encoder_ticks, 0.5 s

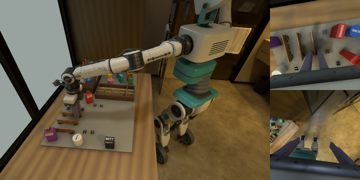R joints 152 20 -113 86 -34 99 -122, 362 -87 442, 0 0 -100, 0 -100 0, 128. L joints 83 100 -109 47 109 -70 -3, 163 812 37, 3 4 -100, 81 -59 0, 21. Torso joints 356. Base. Camera -470 880 664, 64 -47 -61, -55 -83 6
3778,2276,759,3027,1664,3170,658,128,2992,3189,813,2579,3290,1254,2014,21,356,0,0,2048

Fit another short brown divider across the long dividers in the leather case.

3778,2276,759,3027,1664,3170,658,128,2992,3189,812,2579,3291,1254,2014,0,356,0,0,2048
